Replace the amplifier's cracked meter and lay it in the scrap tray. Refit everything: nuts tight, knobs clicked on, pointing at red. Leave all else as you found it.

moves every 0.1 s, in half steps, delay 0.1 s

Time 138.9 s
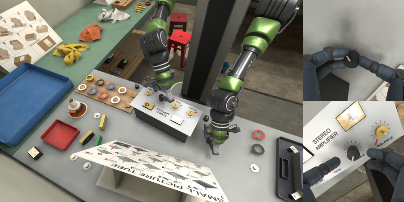C555 R506638354497600505452494588044t500469629i512530631m488530631e515566453 L557673314500600506501506400015t500515627i512483631m488483631e595562385

L499514504
hold
hold
hold
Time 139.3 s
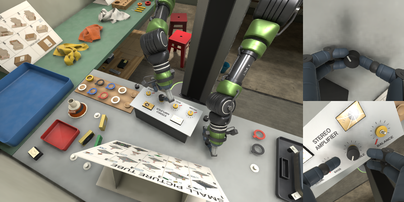C555 R506638355497600505452494588044t500469629i512530631m488530631e515566453 L557676314500600505501505400016t500516628i512483631m488483630e594562383

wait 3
R499500502
hold
hold
R499514502t500505500i500495500m500495500 L500502503500502500500t500493497i500509496m500508496
R502528501 Lt500501500i500501500m500501500
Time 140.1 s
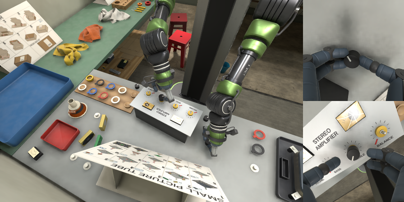C555 R506638354497600505452494588044t500469629i512530631m488530631e515566453 L557676314500600505501505400016t500516628i512483631m488483630e594562383

R502536501t500505500i500495500m500495500 Lt500501500i500499500m500499500
R500534503t500505500i500495500m500495500 Lt500502499i500497500m500497500
R499522502498500499500t500505500i500495500m500495500 L501500506t500503499i500496500m500496500
Rt500505500i500495500m500495500 L501498506t500507500i500492500m500493500
